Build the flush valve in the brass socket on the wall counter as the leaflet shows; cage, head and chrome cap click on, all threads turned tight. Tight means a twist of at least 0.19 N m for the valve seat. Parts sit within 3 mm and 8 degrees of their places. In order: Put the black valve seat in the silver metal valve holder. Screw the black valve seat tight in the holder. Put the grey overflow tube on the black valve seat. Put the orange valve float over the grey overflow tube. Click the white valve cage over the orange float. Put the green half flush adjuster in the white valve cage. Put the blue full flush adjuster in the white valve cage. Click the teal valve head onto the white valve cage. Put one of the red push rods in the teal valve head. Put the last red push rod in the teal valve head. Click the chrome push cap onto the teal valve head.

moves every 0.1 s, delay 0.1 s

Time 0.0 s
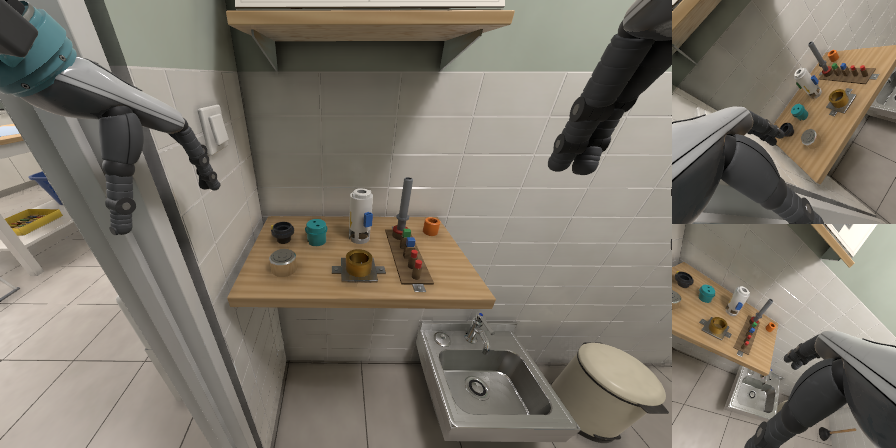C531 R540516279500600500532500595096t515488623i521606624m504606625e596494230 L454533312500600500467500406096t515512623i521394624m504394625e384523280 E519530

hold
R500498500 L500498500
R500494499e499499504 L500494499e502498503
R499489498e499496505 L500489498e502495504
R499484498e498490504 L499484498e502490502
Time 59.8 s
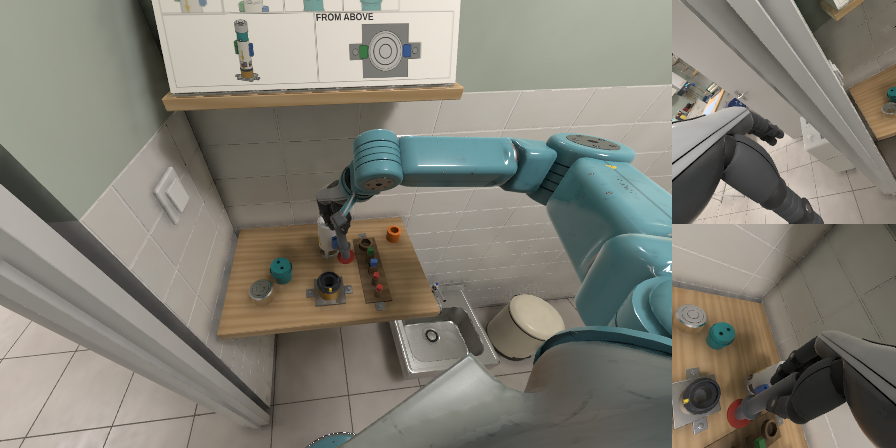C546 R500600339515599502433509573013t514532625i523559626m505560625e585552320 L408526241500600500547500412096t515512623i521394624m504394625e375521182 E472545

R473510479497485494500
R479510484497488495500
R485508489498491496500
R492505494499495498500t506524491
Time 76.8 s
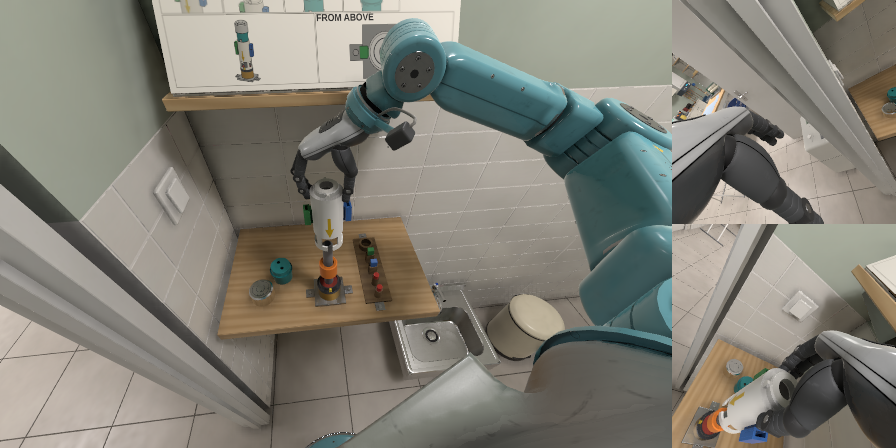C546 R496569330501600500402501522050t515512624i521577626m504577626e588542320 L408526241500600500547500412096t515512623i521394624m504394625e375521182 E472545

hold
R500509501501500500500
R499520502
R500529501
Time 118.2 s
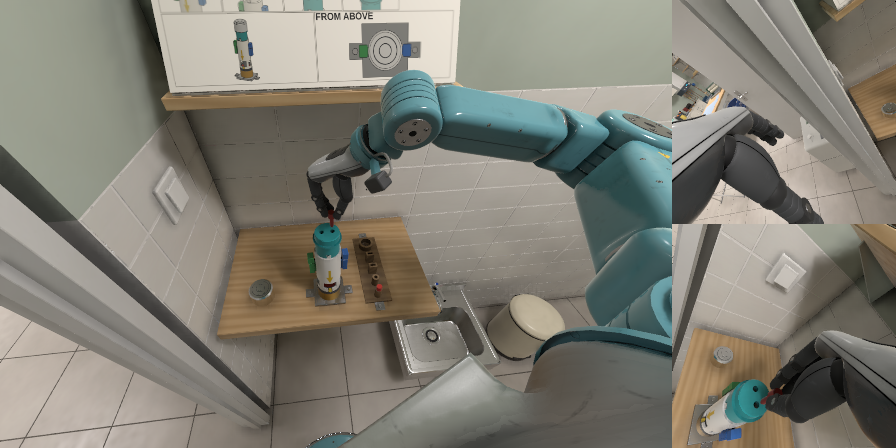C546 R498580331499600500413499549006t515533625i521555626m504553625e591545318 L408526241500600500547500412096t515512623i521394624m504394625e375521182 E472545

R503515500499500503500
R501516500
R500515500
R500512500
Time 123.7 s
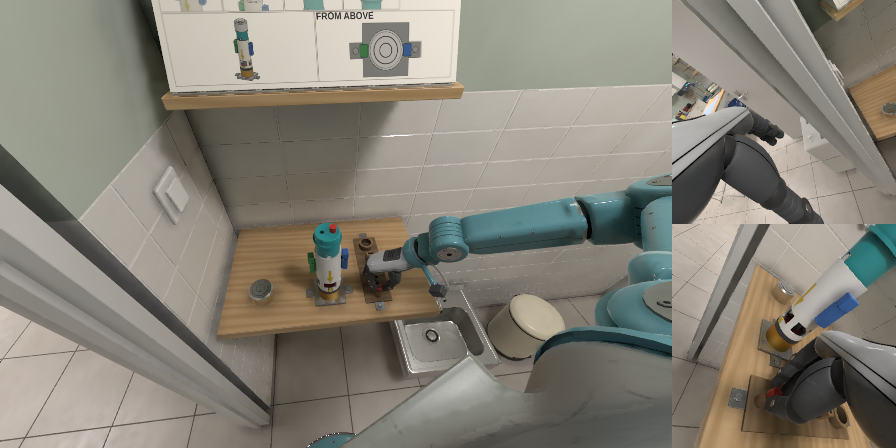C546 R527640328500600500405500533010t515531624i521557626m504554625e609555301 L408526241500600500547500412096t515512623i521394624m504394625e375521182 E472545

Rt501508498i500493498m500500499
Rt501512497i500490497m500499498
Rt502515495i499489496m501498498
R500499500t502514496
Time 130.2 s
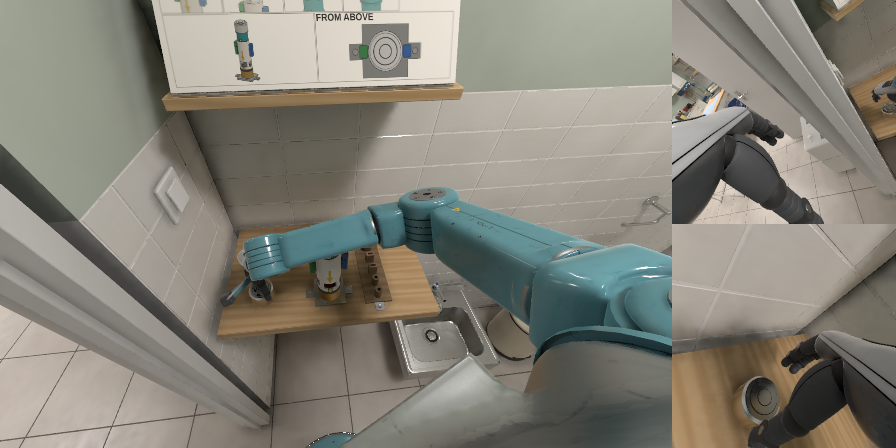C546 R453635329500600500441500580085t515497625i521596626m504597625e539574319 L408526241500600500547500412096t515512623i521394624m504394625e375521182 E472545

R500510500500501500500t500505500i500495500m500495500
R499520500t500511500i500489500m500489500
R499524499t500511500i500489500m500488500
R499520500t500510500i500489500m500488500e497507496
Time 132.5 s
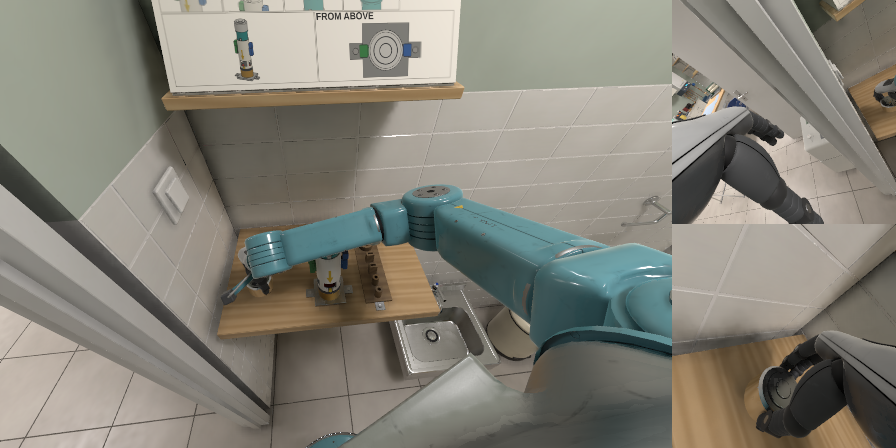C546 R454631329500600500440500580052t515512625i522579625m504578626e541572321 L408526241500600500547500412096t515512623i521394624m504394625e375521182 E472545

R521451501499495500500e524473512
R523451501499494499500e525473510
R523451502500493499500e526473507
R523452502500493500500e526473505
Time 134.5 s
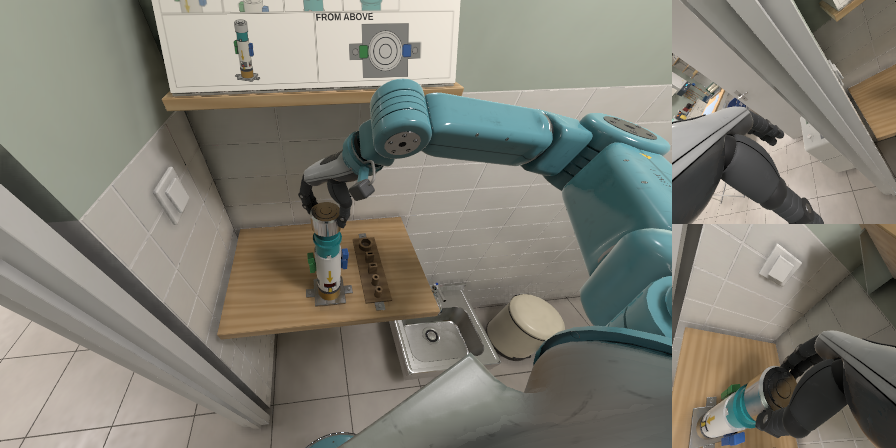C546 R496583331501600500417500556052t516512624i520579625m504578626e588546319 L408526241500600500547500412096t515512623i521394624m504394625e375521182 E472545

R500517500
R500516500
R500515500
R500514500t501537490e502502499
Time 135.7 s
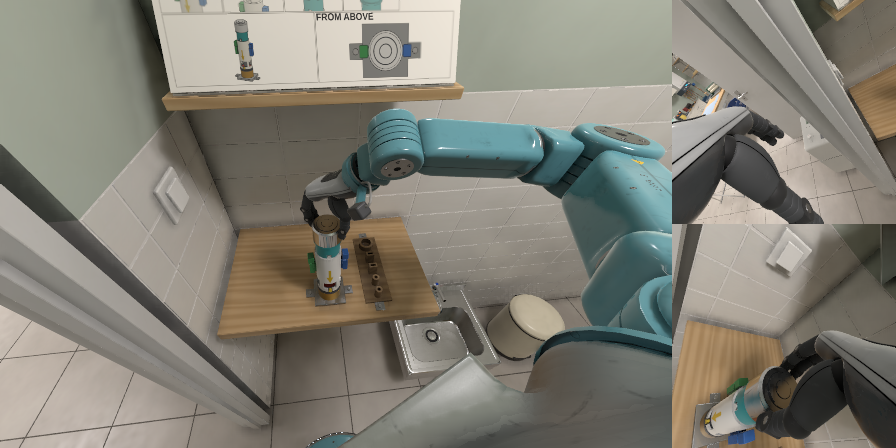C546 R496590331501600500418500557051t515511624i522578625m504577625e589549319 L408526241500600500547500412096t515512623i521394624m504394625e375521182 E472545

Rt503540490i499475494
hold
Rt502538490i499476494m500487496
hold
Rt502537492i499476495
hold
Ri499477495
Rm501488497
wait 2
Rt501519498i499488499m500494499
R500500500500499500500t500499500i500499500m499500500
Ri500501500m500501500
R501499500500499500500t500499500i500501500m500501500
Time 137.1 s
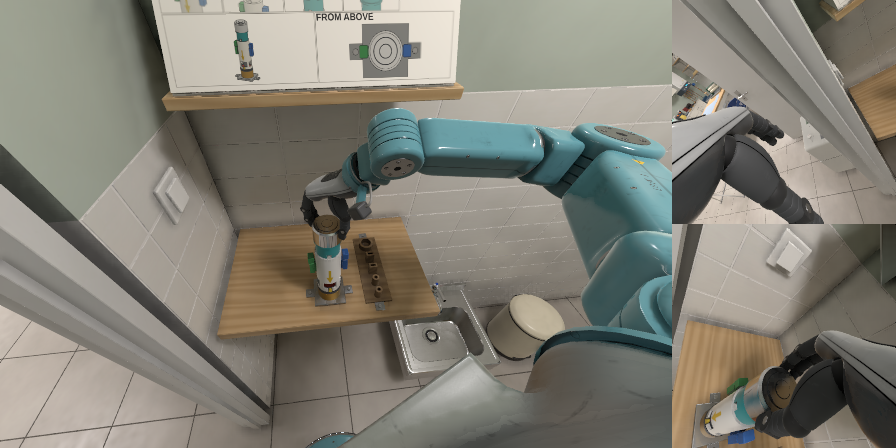C546 R496590331501600500417500556053t516511625i522579626m504578626e589549319 L408526241500600500547500412096t515512623i521394624m504394625e375521182 E472545

R501489500t500499500i500502500m500502500
R502478500t500498500i500502500m500502500
R509474501t499494500i500508500m500508500
R521477502t499491500i500513500m500513500
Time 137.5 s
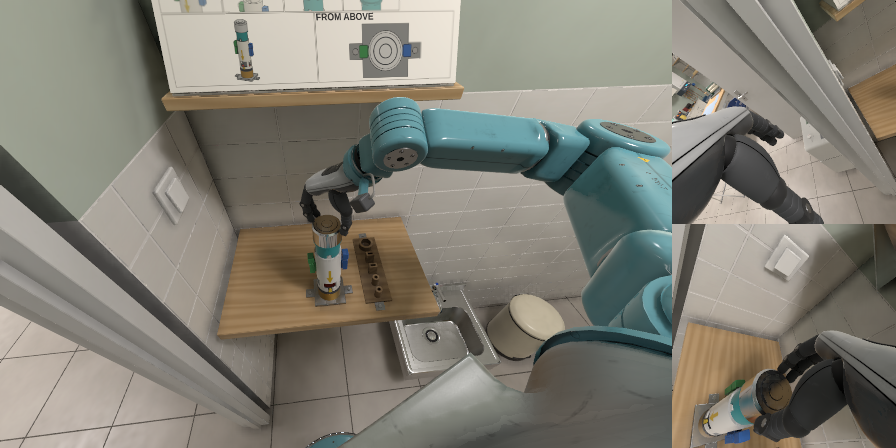C546 R496586331500600500417500555058t516508625i522582626m504580626e589547319 L408526241500600500547500412096t515512623i521394624m504394625e375521182 E472545

R536485502499501501500t499488500i499516500m500517500
R548494502t500490500
R554500501
R552503499
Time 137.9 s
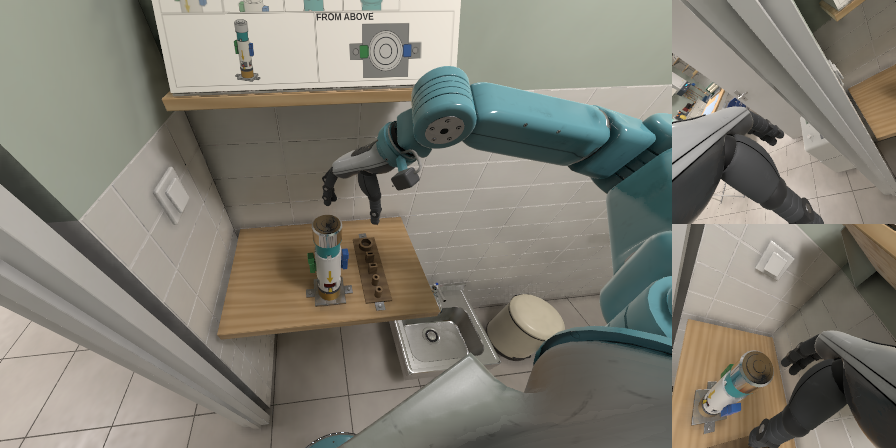C546 R511579332500600500417500556087t515496625i521598626m504597626e602543310 L408526241500600500547500412096t515512623i521394624m504394625e375521182 E472545

R542502499m500501500
R529501499t500501500
R515501500
R505501500
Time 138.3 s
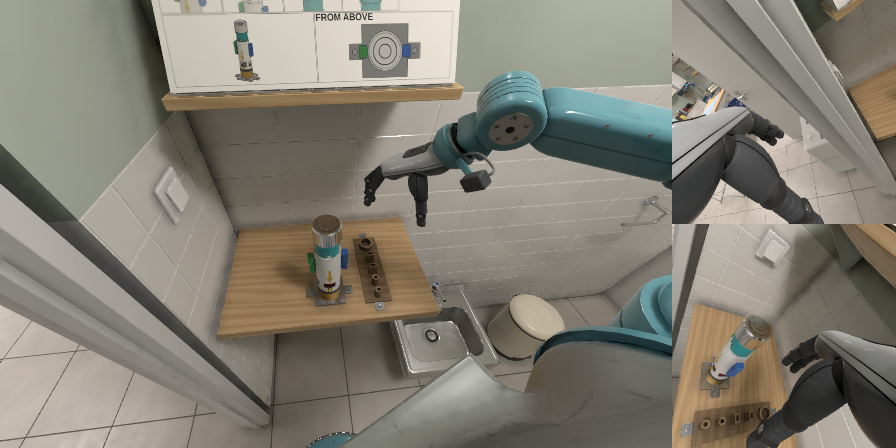C546 R528580332499600500417499556091t515494625i521599626m504599626e617540293 L408526241500600500547500412096t515512623i521394624m504394625e375521182 E472545

hold
hold
hold
hold
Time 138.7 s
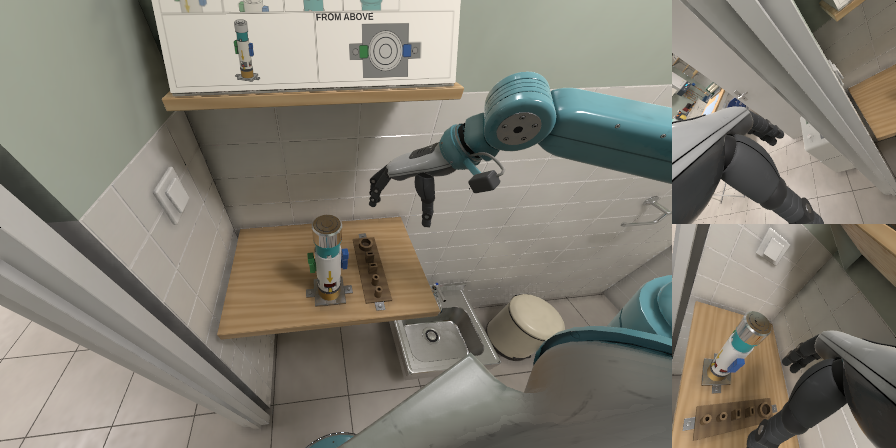C546 R530580332500600500417500556090t515495625i521599626m504599626e618540292 L408526241500600500547500412096t515512623i521394624m504394625e375521182 E472545

hold
hold
hold
hold
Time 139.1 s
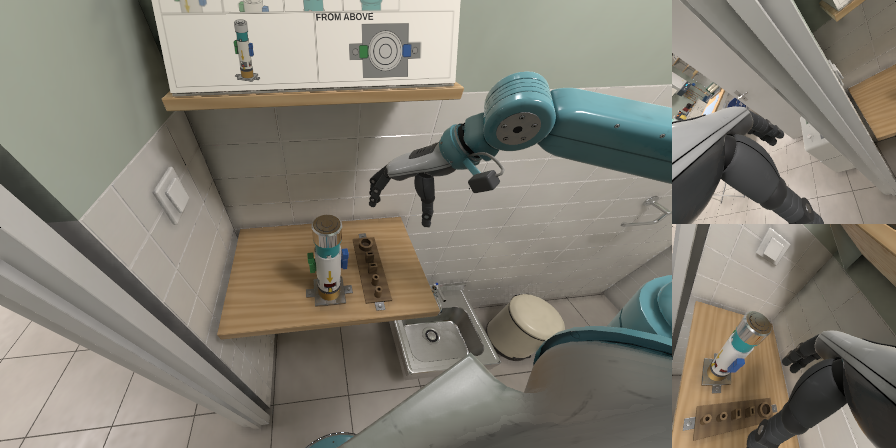C546 R530580332500600500417500556090t515495625i521599626m504599626e617540292 L408526241500600500547500412096t515512623i521394624m504394625e375521182 E472545

hold
hold
hold
hold
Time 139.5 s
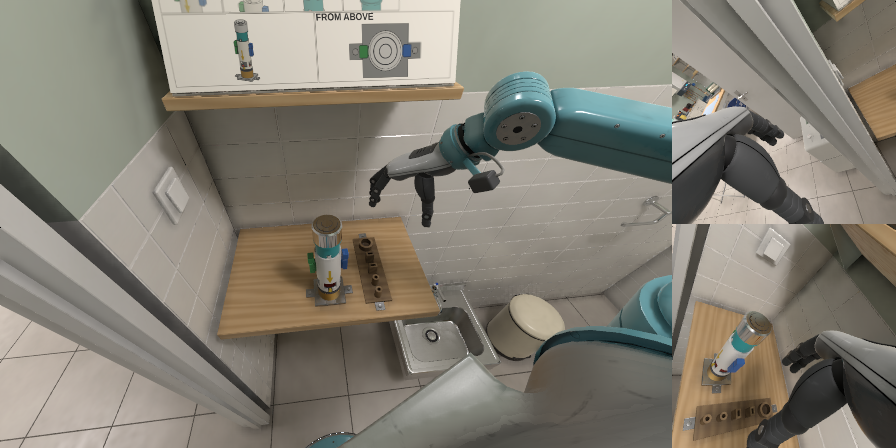C546 R530580332500600500417500556090t515495625i521599626m504599626e617540292 L408526241500600500547500412096t515512623i521394624m504394625e375521182 E472545

done
